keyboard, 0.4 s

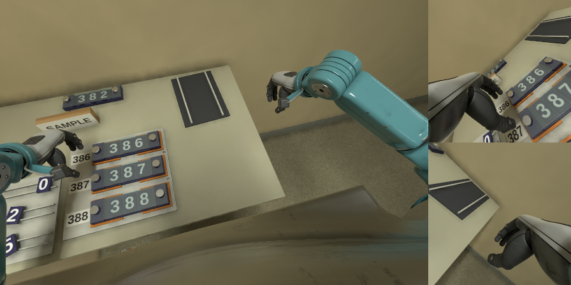R 181 459 379, 0 100 0, -26 1 97, 30, tips 15 24 124, 21 69 126, 4 69 125. L -344 448 193, 0 100 0, 26 0 -97, 60, tips 16 -9 125, 21 -84 126, 4 -85 125. Base. Camera 556, 0 88 47, 100 0 0

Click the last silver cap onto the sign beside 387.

L> a30 r41 w33
